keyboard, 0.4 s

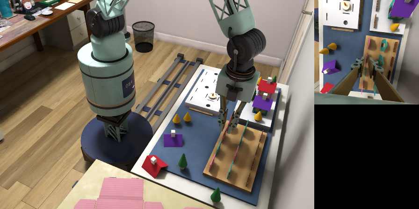R 262 729 716, 0 100 1, 89 0 -45, 16. Camera 1629, 0 66 75, 100 0 0

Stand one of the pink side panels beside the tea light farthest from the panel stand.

> f5
